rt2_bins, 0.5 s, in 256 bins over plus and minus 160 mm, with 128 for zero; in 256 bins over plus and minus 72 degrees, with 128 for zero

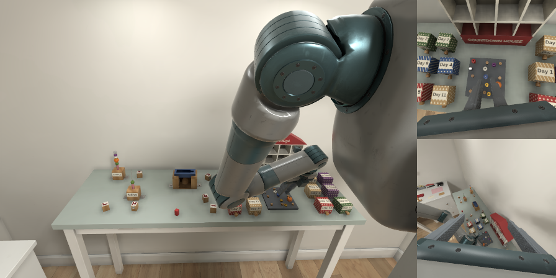R 541 -34 598, 23 73 -65, 91 -40 -13, 128. L 516 64 62, 37 17 -91, 40 -92 -1, 23. Base. Camera -265 318 662, 90 11 -43, 13 -99 4

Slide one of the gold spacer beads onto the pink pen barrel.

0 128 128 128 128 128 128 0 129 129 126 128 128 128 209 128 128 128
